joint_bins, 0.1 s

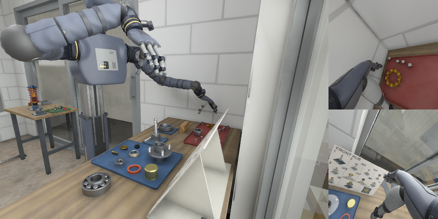R joints 82 31 -63 106 -126 99 -118, 567 -101 419, 0 0 -100, 100 0 0, 96, tips 15 -12 123, 21 106 124, 4 106 125, -13 107 122, -28 104 102. L joints -9 58 5 93 27 -66 60, 448 597 123, 0 -1 -100, -61 -80 1, 96, tips 15 19 119, 21 -112 122, 4 -114 121, -13 -114 117, -28 -110 99. Torso joints 819. Base. Camera 965 -471 426, -65 72 -24, 74 67 2

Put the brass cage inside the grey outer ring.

128 128 128 128 128 128 128 255 128 128 128 128 128 128 128 128 128 128 128 128 128 128 128 142 121 119 108 123 136 124 255 128 128 128 128 128 128 128 128 128 128 128 128 128 128 128 128 128 128 128
